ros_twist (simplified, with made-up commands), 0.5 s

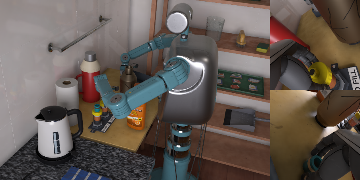R 425 -248 823, 0 0 -100, -19 98 0, 44, tips 15 17 125, 21 76 125, 4 76 126. L 459 80 910, -5 -1 -100, -35 94 0, 48, tips 16 -14 124, 22 -77 126, 4 -78 125. Base. Camera -45 1546 1849, 19 -86 -48, -97 -25 5

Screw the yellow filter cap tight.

right_twist: {linear: {x: 0.000, y: 0.000, z: 0.000}, angular: {x: 0.00, y: 0.00, z: 0.00}}
right_gripper: {position: 0.044}
right_thumb: {thumb_x: 0.000, thumb_y: 0.000, thumb_z: 0.000}
right_index: {index_x: 0.000, index_y: 0.000, index_z: 0.000}
right_middle: {middle_x: 0.000, middle_y: 0.000, middle_z: 0.000}
left_twist: {linear: {x: 0.000, y: 0.005, z: -0.001}, angular: {x: -0.01, y: 0.01, z: -1.82}}
left_gripper: {position: 0.034}
left_thumb: {thumb_x: 0.000, thumb_y: 0.000, thumb_z: 0.000}
left_index: {index_x: 0.000, index_y: 0.000, index_z: 0.000}
left_middle: {middle_x: 0.000, middle_y: 0.000, middle_z: 0.000}
cmd_vel: {linear: {x: 0.000, y: 0.000}, angular: {z: 0.000}}
